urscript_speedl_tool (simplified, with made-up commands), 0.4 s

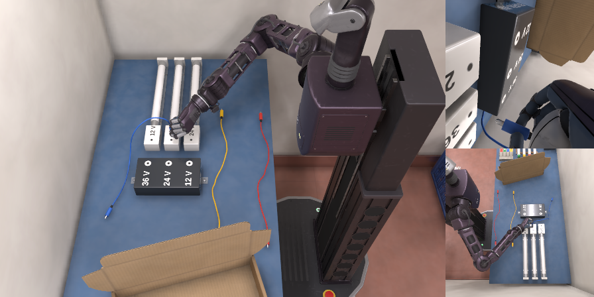R -187 1115 875, -90 44 -1, -1 -3 -100, 1, tips 15 29 90, 16 47 91, 5 38 53, -9 35 47, -18 35 43. Base. Camera 1211, -1 81 58, 100 1 0

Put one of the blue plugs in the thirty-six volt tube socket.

speedl(in_tool([0.025, -0.001, 0.018, -0.01, -0.03, 0.00]), a=5)
rq_move(255)
set_thumb([0.000, 0.000, 0.000])
set_index([0.000, 0.000, 0.000])
set_middle([0.000, 0.000, 0.000])
set_ring([0.000, 0.000, 0.000])
set_little([0.000, 0.000, 0.000])
set_base([0.000, 0.000, 0.000])
